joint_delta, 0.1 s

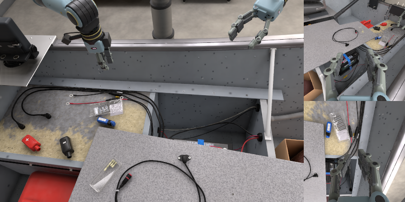R joints -1 68 103 72 -97 -40, 350 -511 232, -6 4 -100, -80 60 7, 20. L joints 64 -19 25 -127 71 -79, 645 -169 326, 8 -89 -46, -100 -9 0, 56. Torso joints 674. Camera 928 -654 792, -50 26 -83, 59 80 -11

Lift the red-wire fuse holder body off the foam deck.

R498502503502501502500 L501500497501499499500 T477
